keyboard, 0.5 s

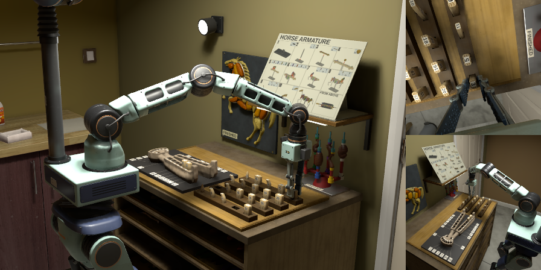R 331 708 1779, 0 100 0, 77 0 64, 28. Base. Camera 767, 0 27 96, 100 -1 0

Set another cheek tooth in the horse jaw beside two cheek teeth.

> x28
